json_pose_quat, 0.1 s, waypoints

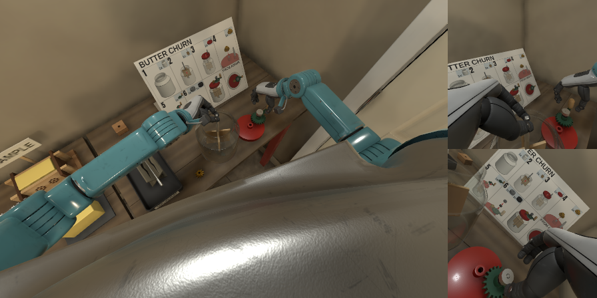R 458 -323 127, 0 0 -100, 95 32 0, 48, tips 15 15 125, 21 79 126, 4 79 126. L 412 -122 225, -9 -63 -77, -99 16 -2, 0, tips 15 -39 124, 16 -55 126, 7 -44 63. Base. Camera 80 -22 735, 39 -15 -91, -36 -93 0
{"right": {"position": [0.458, -0.323, 0.127], "rotation": [0.001, -0.583, -0.812, 0.000], "gripper": 0.048, "thumb": [0.015, 0.015, 0.125], "index": [0.021, 0.079, 0.126], "middle": [0.004, 0.079, 0.126]}, "left": {"position": [0.412, -0.122, 0.225], "rotation": [0.252, 0.607, -0.720, 0.225], "gripper": 0.000, "thumb": [0.015, -0.039, 0.124], "index": [0.016, -0.055, 0.126], "middle": [0.007, -0.044, 0.063]}, "base": [0.000, 0.000, 0.000]}

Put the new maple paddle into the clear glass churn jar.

{"right": {"index": [0.021, 0.078, 0.126]}, "left": {"position": [0.413, -0.120, 0.223], "rotation": [0.265, 0.560, -0.757, 0.208], "thumb": [0.017, -0.054, 0.118], "index": [0.019, -0.038, 0.119]}}
